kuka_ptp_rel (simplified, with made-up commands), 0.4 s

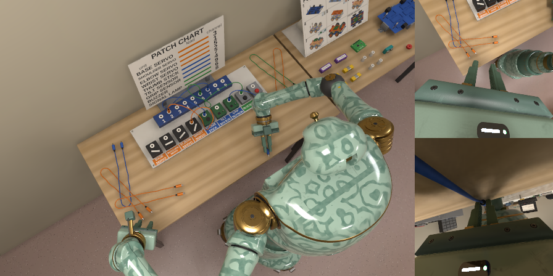R joints 65 27 -100 82 148 -94 96, 279 -76 15, -76 30 -57, -38 -93 2, 11. L joints 86 129 -80 118 145 -84 -30, 244 514 279, 38 -32 -87, -65 -76 0, 26. Torso joints 366. Base. Camera 35 424 1412, 29 -21 -93, -55 -83 1

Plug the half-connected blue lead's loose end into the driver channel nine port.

R: PTP_REL {A1 0.65, A2 0.85, A3 0.15, A4 1.96, A5 -0.61, A6 0.68, A7 0.65}
R: GRIP(0.4)
